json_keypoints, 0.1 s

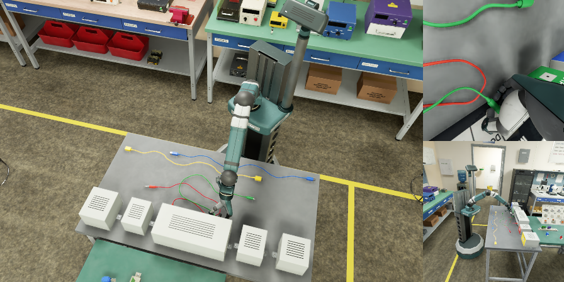R 707 322 881, 81 -20 -55, -26 72 -64, 11, tips 17 28 107, 17 66 108, 6 44 74. Base. Camera 1216 769 2369, -45 -41 -79, -68 73 0
{"arm": {"points": [610.0, 345.3, 947.0, 711.4, 310.3, 891.2, 703.4, 332.8, 871.2], "thumb": [17.2, 28.5, 106.6], "index": [17.4, 65.6, 108.1], "middle": [6.1, 43.8, 74.0]}, "base": [0.0, 0.0, 0.000]}

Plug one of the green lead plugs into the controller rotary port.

{"arm": {"points": [609.8, 344.8, 947.2, 710.9, 311.2, 890.1, 703.7, 331.3, 872.3], "thumb": [17.2, 29.5, 106.6], "index": [17.9, 60.6, 108.1], "middle": [6.1, 43.8, 74.1]}, "base": [0.3, 0.0, 0.000]}
